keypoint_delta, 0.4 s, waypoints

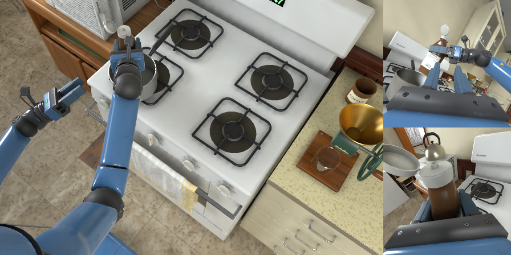R -188 845 736, -13 31 94, 99 1 13, 55. L -331 889 605, 81 -39 43, 32 -32 -89, 34. Camera 2029, 1 89 46, 100 -2 0

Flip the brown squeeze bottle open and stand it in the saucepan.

R486503521517501503495501497 L492520500495504525493519517
